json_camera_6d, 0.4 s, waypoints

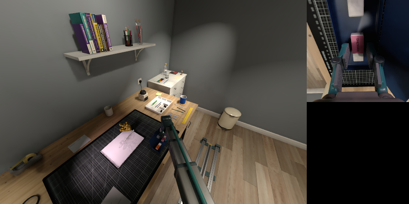R 96 322 919, 0 81 59, -82 -34 46, 33. Base. Camera 827, 0 -81 -59
{"arm": {"position": [0.096, 0.322, 0.919], "rotation": [-0.576, 0.485, -0.658, -0.818, -0.341, 0.464], "gripper": 0.033}, "base": [0.000, 0.000, 0.000]}

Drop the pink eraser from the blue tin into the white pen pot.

{"arm": {"position": [0.096, 0.323, 0.920], "rotation": [-0.575, 0.486, -0.658, -0.818, -0.341, 0.463], "gripper": 0.015}, "base": [0.000, 0.000, 0.000]}
